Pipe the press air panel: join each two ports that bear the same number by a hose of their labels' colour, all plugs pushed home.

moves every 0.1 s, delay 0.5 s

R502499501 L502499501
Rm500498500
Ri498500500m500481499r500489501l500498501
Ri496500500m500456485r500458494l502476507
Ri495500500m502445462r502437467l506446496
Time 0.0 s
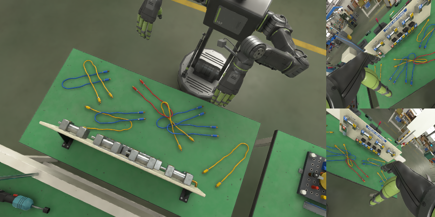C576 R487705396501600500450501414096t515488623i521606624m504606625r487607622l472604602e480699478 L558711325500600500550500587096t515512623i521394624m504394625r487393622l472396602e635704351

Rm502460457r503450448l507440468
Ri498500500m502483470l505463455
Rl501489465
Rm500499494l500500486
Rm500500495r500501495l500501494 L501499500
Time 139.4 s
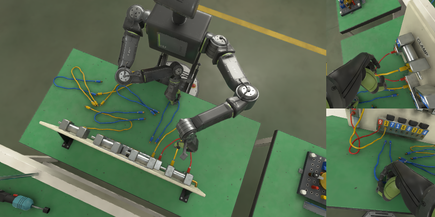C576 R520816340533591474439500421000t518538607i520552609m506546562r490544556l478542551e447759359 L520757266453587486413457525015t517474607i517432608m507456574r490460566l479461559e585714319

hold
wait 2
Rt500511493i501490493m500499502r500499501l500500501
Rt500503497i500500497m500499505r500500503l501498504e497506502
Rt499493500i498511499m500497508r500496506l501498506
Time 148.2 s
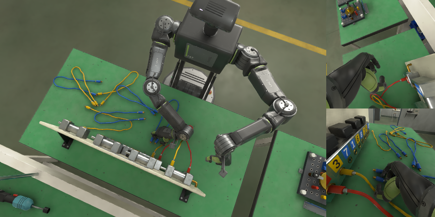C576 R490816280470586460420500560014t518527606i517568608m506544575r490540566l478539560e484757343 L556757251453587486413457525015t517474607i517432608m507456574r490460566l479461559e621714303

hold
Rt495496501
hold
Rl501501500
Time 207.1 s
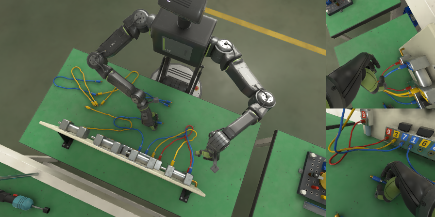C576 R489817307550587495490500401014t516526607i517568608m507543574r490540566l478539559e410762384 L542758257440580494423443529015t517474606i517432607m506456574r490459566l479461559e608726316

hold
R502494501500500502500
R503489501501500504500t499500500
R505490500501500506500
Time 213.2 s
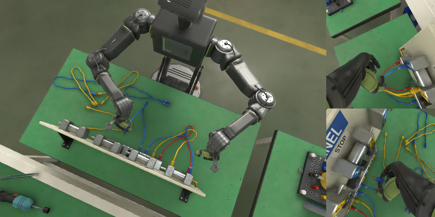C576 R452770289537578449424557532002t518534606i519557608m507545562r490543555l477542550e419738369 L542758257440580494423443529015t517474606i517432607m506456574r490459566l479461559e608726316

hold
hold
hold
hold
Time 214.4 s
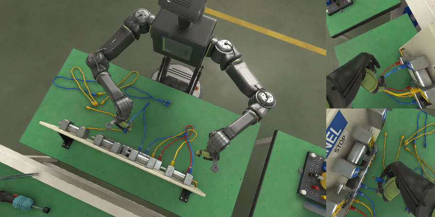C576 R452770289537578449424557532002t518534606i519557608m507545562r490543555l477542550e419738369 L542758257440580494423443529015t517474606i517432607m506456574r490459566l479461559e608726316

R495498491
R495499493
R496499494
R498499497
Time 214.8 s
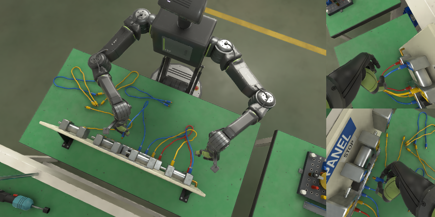C576 R449769283536579450425556535002t518534606i519557608m507545562r490543555l477542550e423736366 L543758257440580494423443529015t517474606i517432607m506456574r490459566l479461559e608726316

R498499499t502511495i502488493
Rt503513493i503486491
Rt503516491i502483488
Rt504518490i500481486
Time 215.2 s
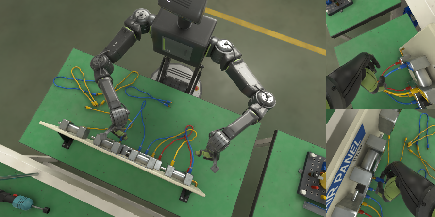C576 R447769279536579450425556535002t517534606i519557608m507545562r490543555l477542550e426735364 L542758257440580494423443529015t517474606i517432607m506456574r490459566l479461559e608726316

Rt505520488i504480486
Rt505522486i505479484
hold
R500499506
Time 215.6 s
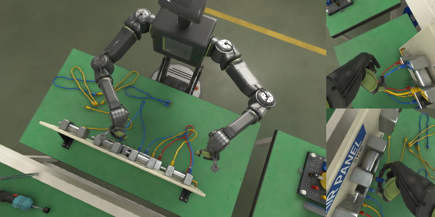C576 R447769279535579449425556536001t517535606i520557607m507545562r490543555l477542550e426736363 L542758257440580494423443529015t517474606i517432607m506456574r490459566l479461559e608726316

R502499511
R502499510t504521487i505480485
R502499506t503517491i504483489m500500499
Rt503512494i503487492m500501498r500501499l501501499
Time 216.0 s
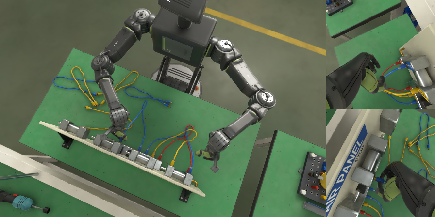C576 R447769278535579449425556535001t517535606i519557607m507545562r490543555l477542550e426735363 L543758257440580494423443529015t517474606i517432607m506456574r490459566l479461559e608726316

Rt502509495i502489494m500500499
Rl501500500
Rm500500501
hold
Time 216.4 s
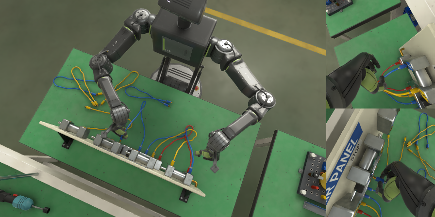C576 R448769281535579449425556535001t518535606i519557607m507545562r490543555l477542550e424736365 L542758257440580494423443529015t517474606i517432607m506456574r490459566l479461559e608726316

hold
Rr500500501l500500501
hold
hold
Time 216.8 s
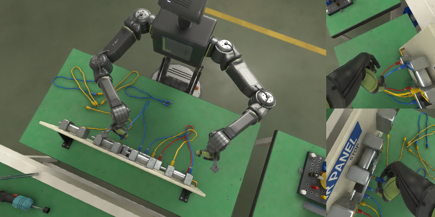C576 R448769281535579449425556535002t519534606i518557608m507545561r490544555l478542550e424736365 L543758257440580494423443529015t517474606i517432607m506456574r490459566l479461559e608726316

hold
hold
hold
hold
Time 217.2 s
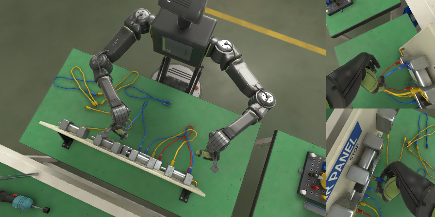C576 R448769281535579449425556535002t519534606i519557608m507546562r490544556l478542551e424736365 L542758257440580494423443529015t517474606i517432607m506456574r490459566l479461559e608726316

hold
hold
hold
hold
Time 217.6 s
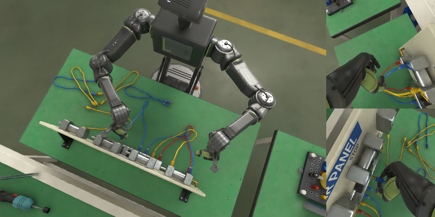C576 R448769281535579449425556535002t519534606i519557608m507546562r490544556l478542551e424736365 L542758257440580494423443529015t517474606i517432607m506456574r490459566l479461559e608726316

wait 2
R500498501
R500498500
R499498499
R498498497
R497499495
R497499494
R497499497
Rt502511495i503488492
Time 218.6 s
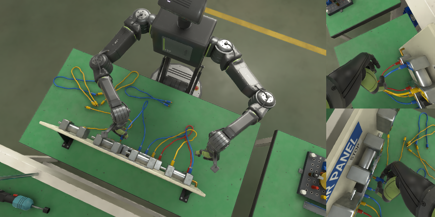C576 R448769281535579449425556535002t519534606i519557608m507546562r490544556l478542551e424736364 L542758257440580494423443529015t517474606i517432607m506456574r490459566l479461559e608726316

Rt502513494i503486491m500499501
Rt503516492i504484489
Rt503518490i504482487
Rt504520488i505480485
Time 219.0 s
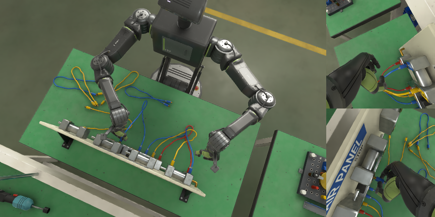C576 R447769278536579450425556535002t518534606i519557608m507546562r490544556l478542551e426735363 L543758257440580494423443529015t517474606i517432607m506456574r490459566l479461559e608726316

Rt504522487i505478484
hold
R498500499500501500500
R498501498
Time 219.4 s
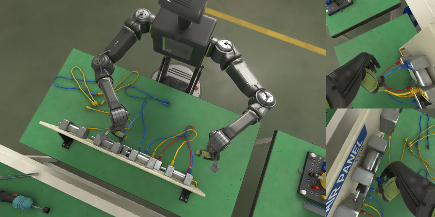C576 R447769278535579449425556535001t518535606i519557607m507545563r490544556l478542551e426735363 L542758257440580494423443529015t517474606i517432607m506456574r490459566l479461559e608726316

R497500496501502500500
R496500495502502499500
R495499493502503499500
R494499491501503499500
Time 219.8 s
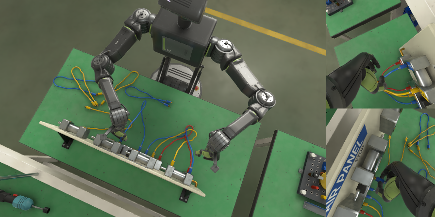C576 R447769278535579449425556535001t518535606i519557608m507545563r490544556l478542551e426735363 L543758257440580494423443529015t517474606i517432607m506456574r490459566l479461559e608726316

R494499490501503499500t504522486
R493499489501503499500
R495499490501502500500
R495499490500502500500
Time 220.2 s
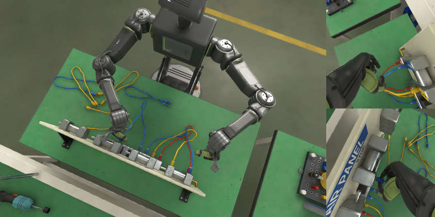C576 R447769277535579450427556538001t517535605i519556608m507545563r490544556l478542551e429735362 L543758258440579494423443529015t517474606i517432607m506456574r490459566l479461559e608726316

R495499491500501500500
hold
hold
hold
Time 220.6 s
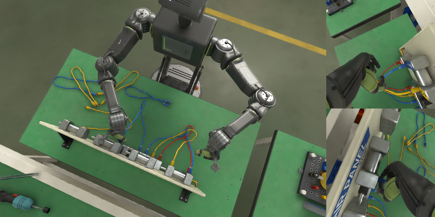C576 R446769276534580451429556543000t514536605i518557608m507545563r490544556l478542551e433734360 L543757258440579494423443529015t517474606i517432607m506456574r490459566l479461559e607726316

R498500497497497501500
R500500502496494501500
R501499505497494501500
R501499506498496501500
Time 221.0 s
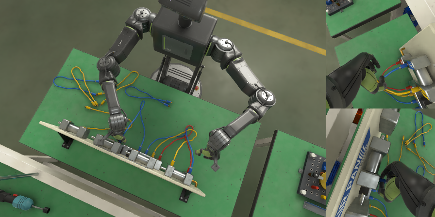C576 R446769275533581451430556544000t512536605i518558608m507545563r490544556l478542551e434733359 L543757258440579494423443529015t517474606i517432607m506456574r490459566l479461559e607726316

hold
hold
hold
hold
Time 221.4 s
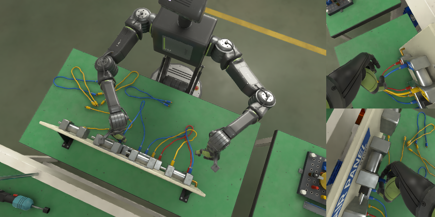C576 R446769276534579449427556539000t515536605i519557608m507545563r490544556l478542551e429734362 L542758257440580494423443529015t517474606i517432607m506456574r490459566l479461559e607726316

R500499503t503517490i504483488
R499498502t501506497i501493497
Rt500499500i500501500
Rt500497501i500503500
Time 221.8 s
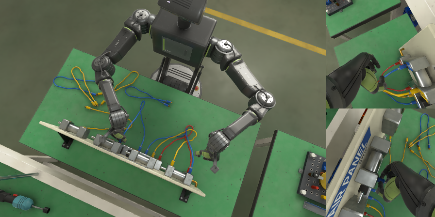C576 R446769276534579449425556536000t516536605i519557608m507545563r490544556l478542551e427735362 L542758257440580494423443529015t517474606i517432607m506456574r490459566l479461559e608726316

R498495506t500495500i500504499
R497490512t500490500i499510499m500499505r500498503l501498503
R496479526t501492501i499508499m500498507r500499503l501497504
R493472539t501497500i499505500m500498507r500499505l500499504
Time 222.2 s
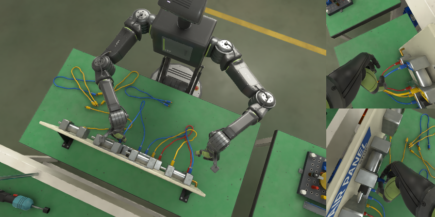C576 R446769276535579449425556536002t516535606i518558609m507545563r490544556l478542551e428734362 L543758257440580494423443529015t517474606i517432607m506456574r490459566l479461559e608726316

R483478547m499500506r500499503l500499502e467482531
R475489547r500497504l500500502e464484539
R476496536501500500500m500501503r500498504
R484499521r500500504l501500502
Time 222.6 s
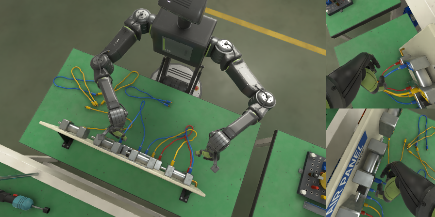C576 R445764282535579449425556536015t516525606i518567607m507543567r490542558l478540553e423733366 L543758257440580494423443529015t517474606i517432607m506456574r490459566l479461559e608726316

R493499509i500499500r500500502
Rr500500502l501500502
Rr500500501l500500502
hold
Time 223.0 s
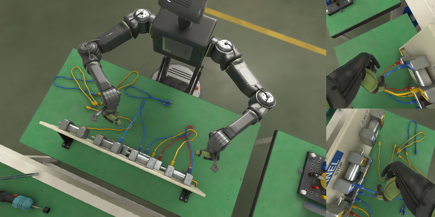C576 R437758300534579449425556536015t517526606i517568608m506543573r490540563l478540556e410728380 L542758258440580494423443529015t517474606i517432607m506456574r490459566l479461559e608725316

hold
B500494500
B499485500
R497500502 B499474500
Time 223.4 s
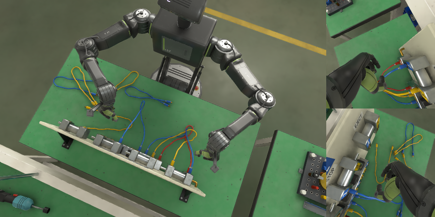C576 R435758301534579450425556536014t517526606i517567608m507543574r490540566l479539558e408728382 L542758257440580494423443529015t517474606i517432607m506456574r490459566l479461559e608726316

B499463500
B499454500
B498447500
B498442500
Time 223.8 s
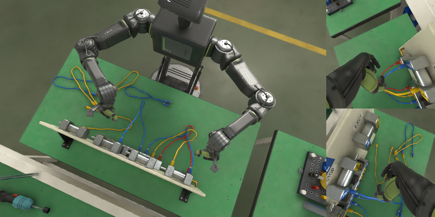C576 R434758302534580450425555536014t517526606i517567608m507543574r490540566l478539559e406728383 L541758258439579494423443528015t517474606i517432607m506456574r490459566l479461559e605725317

B498438501
B498437501
B498438501
B498440500
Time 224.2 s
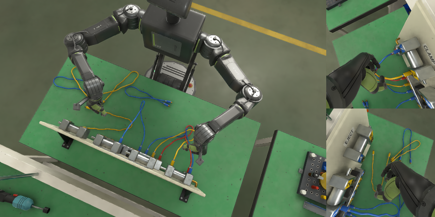C576 R415759311534579449425556537014t517526606i517567608m507543574r490540566l478539559e388729391 L522758266440580494423444529015t517474606i517432607m506456574r490459566l479461559e588725325

B498445500
B499451500
B499459500
B499467500
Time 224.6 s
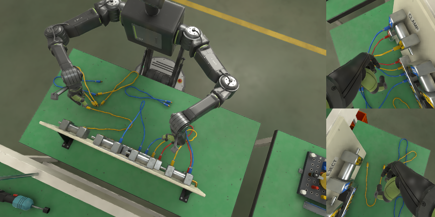C576 R391758322534579450425556536014t517526606i517567608m507543574r490540566l478539559e364728402 L498758278440580494423443529015t517474606i517432607m506456574r490459566l479461559e564726337

B499478500
B500489501
hold
hold
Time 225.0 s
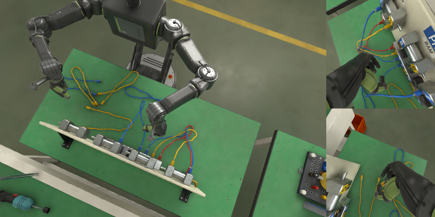C576 R370759331535579450425556536014t517526606i517567608m507543574r490540566l478539559e344728411 L478758287440580494422444529015t517474606i517432607m506456574r490459566l479461559e544726346

hold
hold
hold
L493496509
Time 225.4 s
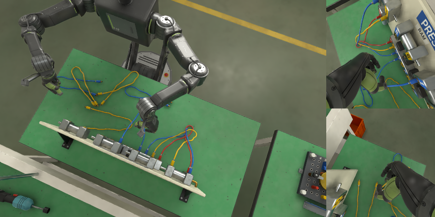C576 R365758334535579450425556536014t517526606i517567608m507543574r490540566l478539559e339728413 L473758290440580494422444528015t517474606i517432607m506456574r490459566l479461559e539726349

L488494516499502499500
L479493523497505498500
L470494528495509496500
L461498530494512495500
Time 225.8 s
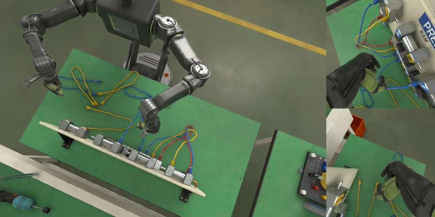C576 R366758333534579450425555536014t517526606i517567608m507543574r490540566l478539559e339728413 L474758289440580494423443528015t517474606i517432607m506456574r490459566l479461559e539726348

L456503528493513495500
L453509523493513495500
L452513519493513495500
L451517515493513496500
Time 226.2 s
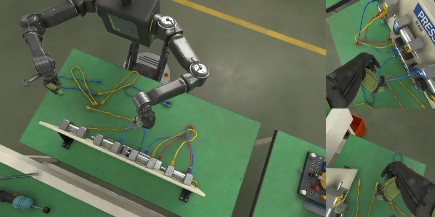C576 R366758333534579450425555536014t517526606i517567608m507543574r490540566l478539559e339728413 L465756298442581495423447536015t517474606i517432607m506456574r490459566l479461559e537724348

L452519512492513497500e464500492
L453521509492513497500
L454521506492513497500
L455524504492513498500
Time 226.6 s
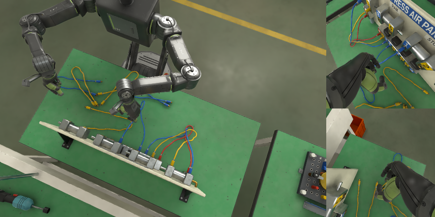C576 R366758333534579450425556536014t517526606i517567608m507543574r490540566l478539559e339728413 L445760308448585497428458556015t517474606i517432607m506456574r490459566l479461559e524723343

L455526503491512498500
L456527500491512499500
L458528496491513499500
L461530492491513499500
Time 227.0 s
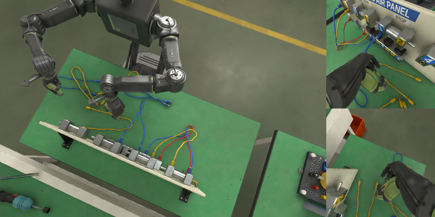C576 R366758333534579450425556536014t517526606i517567608m507543574r490540566l478539559e339729413 L424769312452588497439469573015t517474606i517432607m506456574r490459566l479461559e508724340

L464532488491512500500
L467535485491512501500
L471538483491512501500
L478539484492512501500
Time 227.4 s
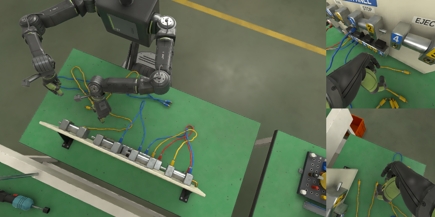C576 R365758333535579450425556536014t517526606i517567608m507543574r490540566l478539559e339728413 L404782312454589495454481587015t517474606i517432607m506456574r490459566l479461559e492730340

L484537486493511501500
L492528489495507501500
L498519492497503501500
L501509496
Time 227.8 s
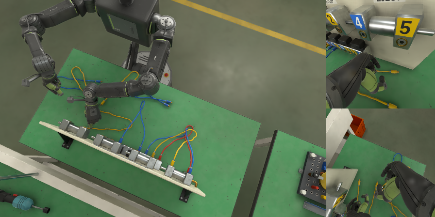C576 R365758333535579450425556536014t517526606i517567608m507543574r490540566l478539559e339728413 L389797306453588493472493596015t517474606i517432607m506456574r490459566l479461559e480739342

hold
hold
hold
hold
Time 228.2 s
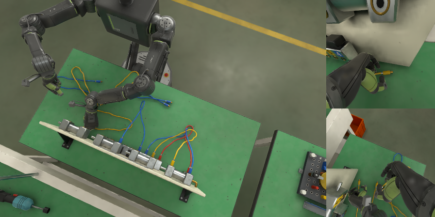C576 R365759333535579450425556536014t517526606i517567608m507543574r490540566l478539559e338728413 L383810301452587492483500599015t517474606i517432607m506456574r490459566l479461559e476748344

hold
L503499499
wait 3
L499502500
L496506500
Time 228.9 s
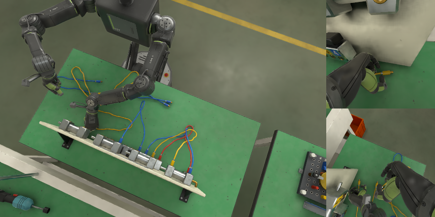C576 R365758333535579450425556536014t517526606i517567608m507543574r490540566l478539559e338728413 L383811300451587492483500599015t517474606i517432607m506456574r490459566l479461559e476748344

L495510500
L495511500
L496509500
L497506500499500501500
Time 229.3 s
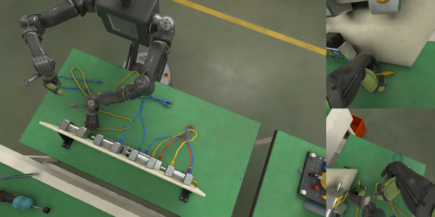C576 R365758333535579450425556536014t517526606i517567608m507543574r490540566l478539559e338728413 L383811300451587492483500599015t517474606i517432607m506456574r490459566l479461559e476749344

L499503500
Lr500500501l500501501
L501503501
hold
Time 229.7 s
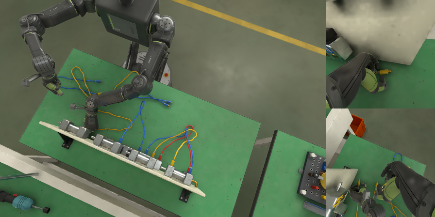C576 R365759333535579450425556536014t517526606i517567608m507543574r490540566l478539559e338728413 L381816300451587492483500598015t517474606i517432607m506456574r490459566l479461559e472752346

hold
L497503501r499500500
L494504501l500499500
hold
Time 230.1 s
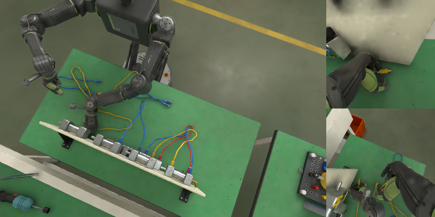C576 R365758333535579450425556536014t517526606i517567608m507543574r490540566l478539559e339729413 L381817299451587491483501598015t517474606i517432607m506456574r490460566l479461560e471752346

hold
L499504502l501500500
Lt500500501
Lr501500501
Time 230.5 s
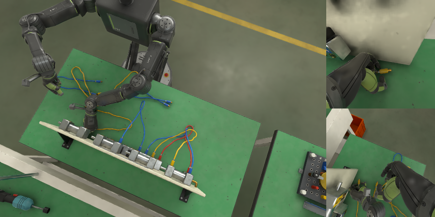C576 R366758333535579450425556536014t517526606i517567608m507543574r490540566l478539559e339729413 L380817299452587490482501598015t517474606i517432607m506456574r490460566l479461560e470753347

hold
Lt500495500i500505500
L497504502
L495504502i501505500r499500500
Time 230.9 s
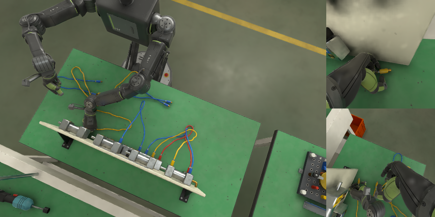C576 R366758333535579450425556536014t517526606i517567608m507543574r490540566l478539559e339729413 L379817299452587490483501598015t517474606i517432607m506456574r489460566l479461560e469753347

L495504502i501505500
Lt500499500i501505500
Lt500499500i500505500
Lt500497500i500499500
